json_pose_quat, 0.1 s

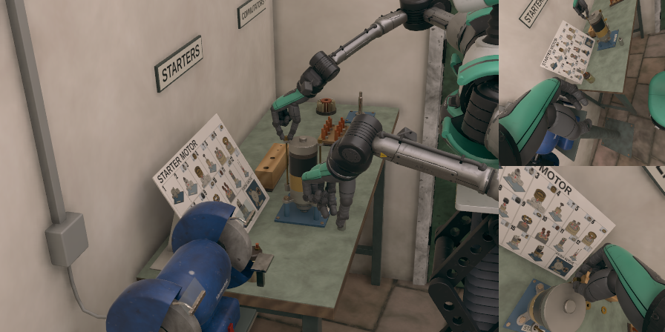R 518 -197 242, 0 0 -100, 100 -5 0, 0, tips 15 35 124, 18 55 126, 6 43 73, -10 40 65, -21 39 58. L 273 370 343, 0 -1 -100, -64 77 -1, 24, tips 15 -27 124, 23 -67 125, 6 -66 125, -10 -41 66, -21 -39 60. Base. Camera 74 1404 956, 29 -85 -44, -95 -30 -5
{"right": {"position": [0.518, -0.197, 0.242], "rotation": [0.001, -0.725, -0.689, -0.002], "gripper": 0.000, "thumb": [0.015, 0.035, 0.124], "index": [0.018, 0.055, 0.126], "middle": [0.006, 0.043, 0.073], "ring": [-0.010, 0.040, 0.065], "little": [-0.021, 0.039, 0.058]}, "left": {"position": [0.273, 0.370, 0.343], "rotation": [0.001, -0.342, 0.940, -0.003], "gripper": 0.024, "thumb": [0.015, -0.027, 0.124], "index": [0.023, -0.067, 0.125], "middle": [0.006, -0.066, 0.125], "ring": [-0.010, -0.041, 0.066], "little": [-0.021, -0.039, 0.060]}, "base": [0.000, 0.000, 0.000]}

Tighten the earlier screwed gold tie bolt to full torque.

{"right": {"position": [0.517, -0.196, 0.241], "rotation": [0.001, -0.762, -0.647, -0.003], "thumb": [0.018, 0.062, 0.112], "index": [0.022, 0.026, 0.111], "middle": [0.007, 0.043, 0.070], "ring": [-0.010, 0.040, 0.062], "little": [-0.020, 0.039, 0.056]}, "left": {"gripper": 0.025, "middle": [0.006, -0.067, 0.125]}}
